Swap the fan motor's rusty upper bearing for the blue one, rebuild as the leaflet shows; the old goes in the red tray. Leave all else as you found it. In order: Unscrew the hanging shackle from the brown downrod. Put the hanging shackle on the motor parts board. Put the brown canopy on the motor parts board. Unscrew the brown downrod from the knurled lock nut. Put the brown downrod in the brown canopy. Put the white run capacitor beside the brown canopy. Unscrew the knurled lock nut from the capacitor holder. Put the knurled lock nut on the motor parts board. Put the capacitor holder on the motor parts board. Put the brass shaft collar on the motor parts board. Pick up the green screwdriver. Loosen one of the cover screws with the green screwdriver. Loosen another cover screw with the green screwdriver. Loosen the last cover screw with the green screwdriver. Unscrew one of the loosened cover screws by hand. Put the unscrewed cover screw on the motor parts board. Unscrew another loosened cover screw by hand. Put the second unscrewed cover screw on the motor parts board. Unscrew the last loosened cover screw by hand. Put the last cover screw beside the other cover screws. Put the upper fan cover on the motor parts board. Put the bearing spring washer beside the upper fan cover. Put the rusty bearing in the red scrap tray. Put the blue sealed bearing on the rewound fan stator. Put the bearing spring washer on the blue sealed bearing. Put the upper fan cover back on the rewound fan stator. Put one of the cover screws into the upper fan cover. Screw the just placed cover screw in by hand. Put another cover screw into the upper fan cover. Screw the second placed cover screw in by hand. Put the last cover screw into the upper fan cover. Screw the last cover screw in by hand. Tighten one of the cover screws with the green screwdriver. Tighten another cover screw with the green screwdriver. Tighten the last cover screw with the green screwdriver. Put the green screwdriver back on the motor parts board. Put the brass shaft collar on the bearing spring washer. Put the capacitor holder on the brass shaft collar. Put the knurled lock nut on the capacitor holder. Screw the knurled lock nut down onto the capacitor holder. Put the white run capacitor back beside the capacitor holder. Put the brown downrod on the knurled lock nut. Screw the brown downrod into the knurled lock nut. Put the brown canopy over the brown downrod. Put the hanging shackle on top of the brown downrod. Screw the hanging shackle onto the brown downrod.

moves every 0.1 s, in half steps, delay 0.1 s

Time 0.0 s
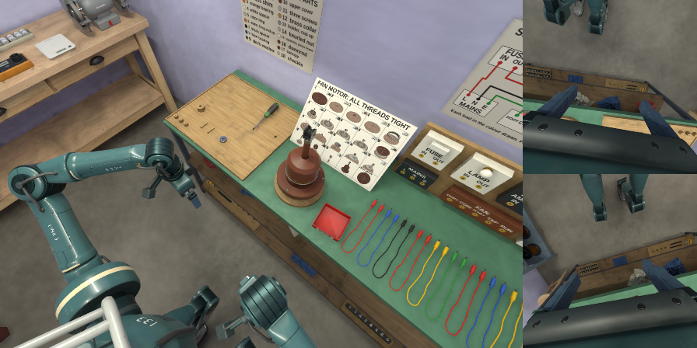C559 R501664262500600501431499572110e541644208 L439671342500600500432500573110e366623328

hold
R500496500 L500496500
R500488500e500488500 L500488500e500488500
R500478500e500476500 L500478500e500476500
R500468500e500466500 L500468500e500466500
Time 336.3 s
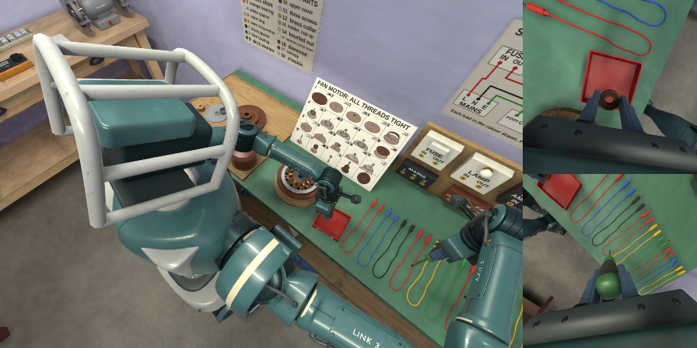C559 R614664292500600501594500534029e568619233 L560715341516598488443499418033e485651382

hold
L500508500
L502520499
L502536499
L503546501
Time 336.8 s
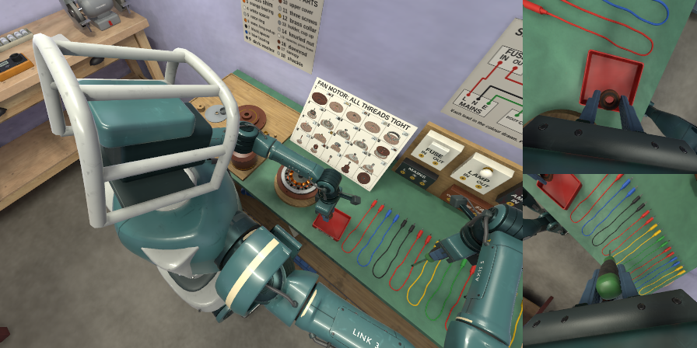C559 R614664292500600501594500534029e568619233 L560719340516598488443499418033e485652380

L503546501
L502538499
L500524500
L500512500
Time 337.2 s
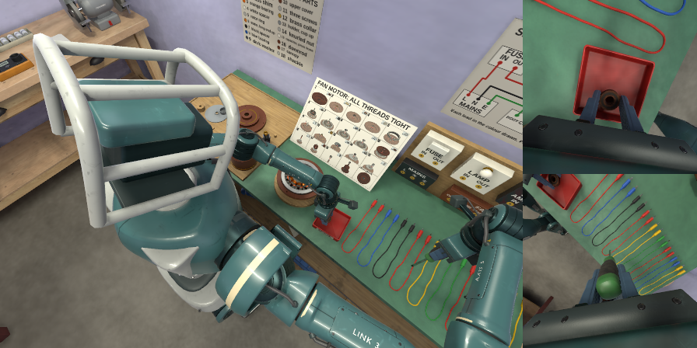C559 R614664292500600501594500534029e568619233 L560727340516598488443499418033e485656377

hold
L500502500
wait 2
L500502500500500500514
L500502500500500500509
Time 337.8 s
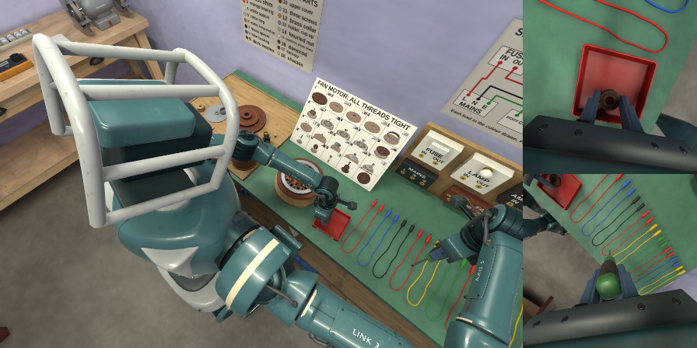C559 R614664292500600501594499534029e568619233 L560727341516598488443500418039e485656377

hold
hold
L498490501
L498474501
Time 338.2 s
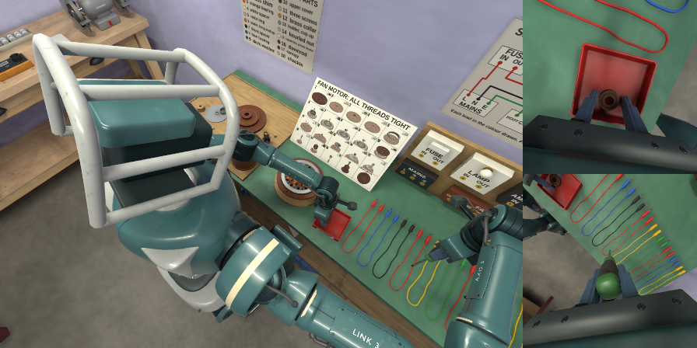C559 R614664292500600501594500534029e568619233 L560727340516598488443499418042e485656377

L500456500
L500446500
L493444504501498502500
L477450512501494502500
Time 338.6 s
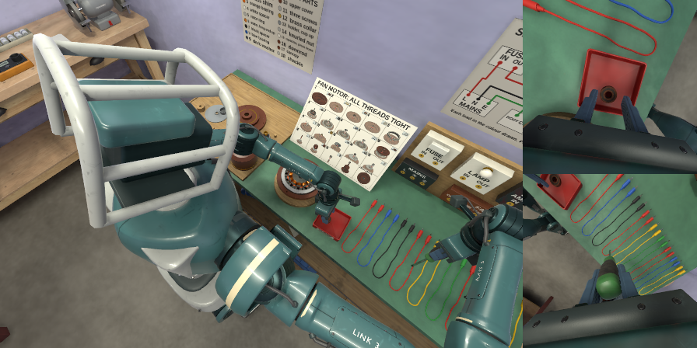C559 R614664292500600501594500534029e568619233 L560716341516598488443500418042e485651382

L459448522501490502500
L443438533502488504500
L435428535502488504500
L431424537502486504500e461472568
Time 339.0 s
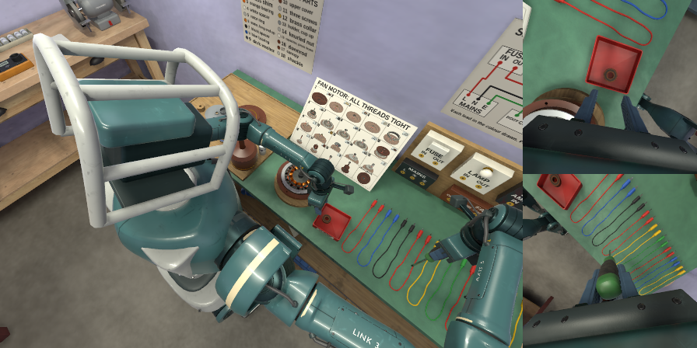C559 R614664292500600501594500534029e568619233 L549703347516598491450500413042e479645396

L431424537500486504500e460472562
L431424537500486504500e461470555
L431424537501486506500e459468551
L431424537501484506500
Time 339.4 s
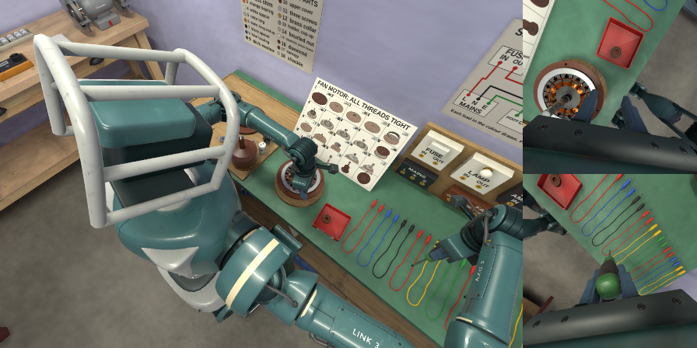C559 R614664292500600501594500534029e568619233 L534686355515599493460500408042e470639408

L429428537503484505500
L428432540502486504500
L427448550500486504500
L425472563501486506500
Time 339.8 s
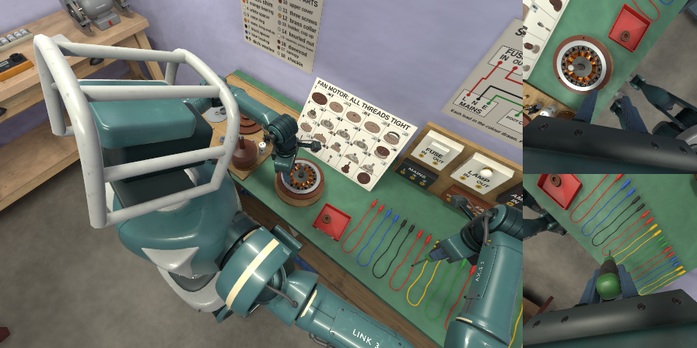C559 R614664292500600501594500534029e568619233 L519672364514599496470500405042e459633418

L422490571501486506500
L419498574500486504500
L418502575500484504500
L418500575500484504500
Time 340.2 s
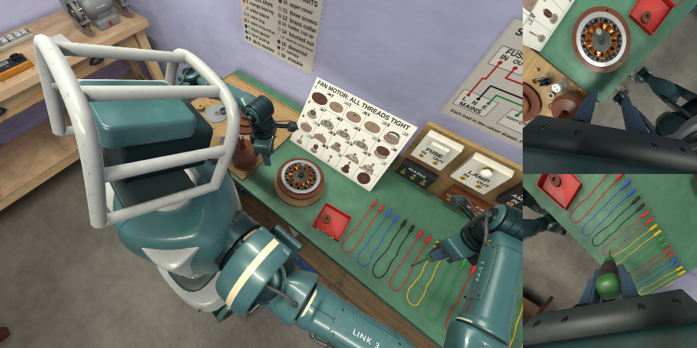C559 R614664292500600501594500534029e568619233 L501671379511599498481500402042e438632427

L420500576501486506500
L421502573501486506500
L424504574500486504500
L424510574500486504500
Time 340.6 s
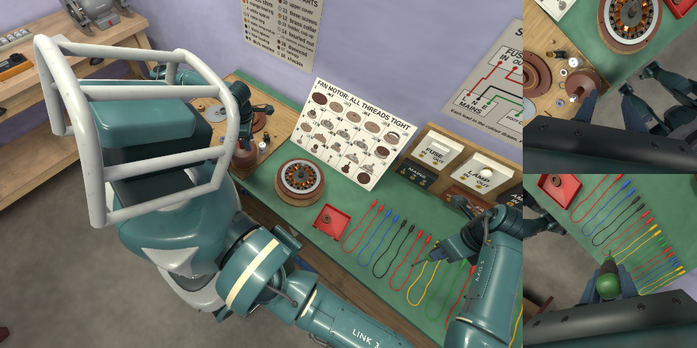C559 R614664292500600501594500534029e568619233 L482671397508600500493500400042e414632429

L432526572500486504500
L446548569500486504500
L455566569500486504500
L459574567502486504500
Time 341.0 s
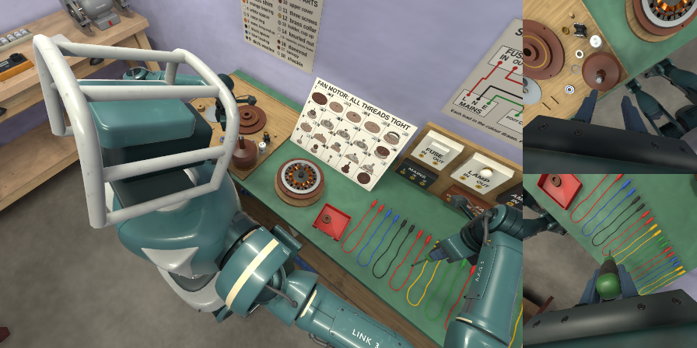C559 R614664292500600501594500534029e568619233 L472680410506600500502500400042e395633426

L459576567502484504500
L459576567500484504500
L459576567500486504500
L459576567502486504500
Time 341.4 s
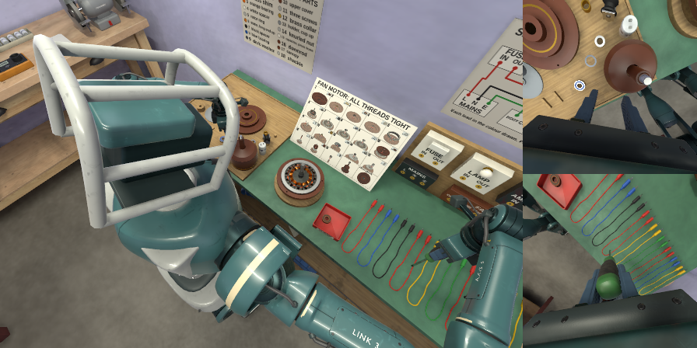C559 R614664292500600501594499534029e568619233 L461699427502600500514500401042e387636422

L459576567501486502500
L460572564499486503500
L466562555499488503500
L474548541501490502500
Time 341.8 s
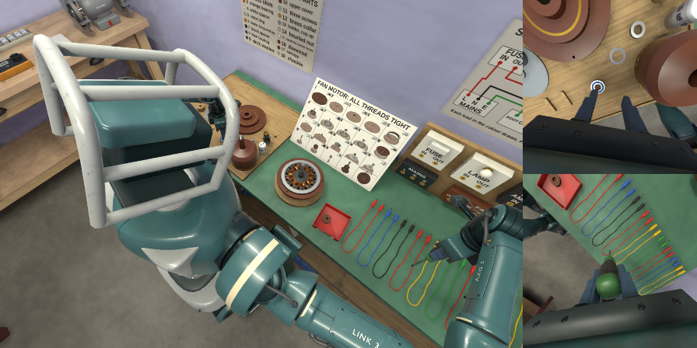C559 R614664292500600501594499534029e568619233 L453714440500600500524500403042e384638420

L485526524
L494510510
hold
hold
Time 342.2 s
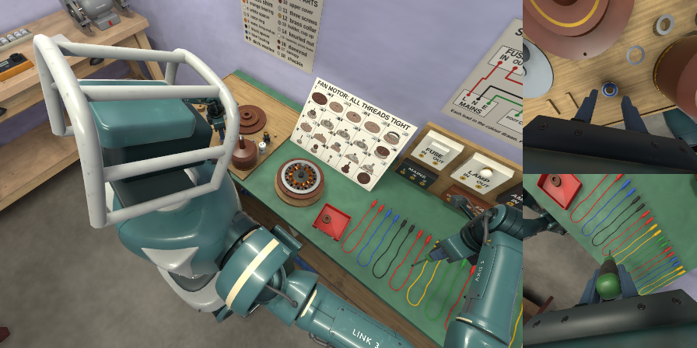C559 R614664292500600501594500534029e568619233 L452716442500600500525500403042e384639420

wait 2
L500508500
L500520500e509500504
L500538500
L500546500
